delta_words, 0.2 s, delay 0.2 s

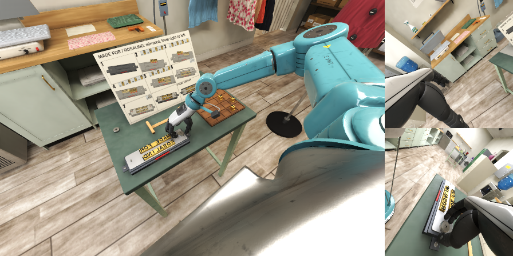R -47 479 352, 1 100 0, -96 1 -29, 34, tips 15 22 124, 24 71 125, 6 71 125. L -551 100 59, 0 100 0, 61 0 -79, 96, tips 15 12 123, 21 -106 124, 4 -106 125. Base. Head -38 52. Camera 520, 0 79 62, 100 0 0

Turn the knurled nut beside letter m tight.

R left 1 near 1 ccw 40 open 1t500500500i500501500m500500500 L right 0 B500500500 E501500
